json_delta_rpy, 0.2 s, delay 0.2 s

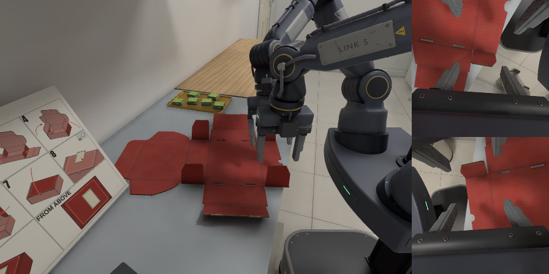R 401 26 92, -7 42 -90, 99 -11 -13, 84. L 401 112 104, 0 0 -100, -100 -5 0, 74. Base. Camera 550 616 468, 4 -85 -53, -100 -3 -2

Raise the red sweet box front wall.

{"right": {"position": {"x": -0.8, "y": 2.2, "z": -23.6}, "rotation": {"roll": 0.2, "pitch": 0.0, "yaw": 0.0}}, "left": {"position": {"x": -1.5, "y": 0.1, "z": -29.9}}}
